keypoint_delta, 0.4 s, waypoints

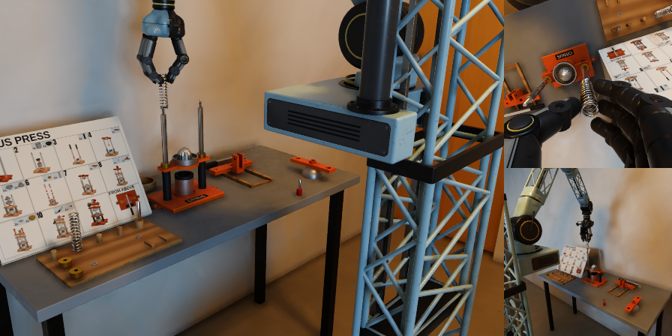R -246 239 1418, -5 100 -2, -91 -6 -42, 19, tips 0 -21 175, 30 15 177, 0 22 178, -30 16 177. Base. Camera 629, 0 34 94, 100 -1 0

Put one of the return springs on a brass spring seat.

R499522498487500494514501506t500504499i500500500m500494498r500500499 B500500500
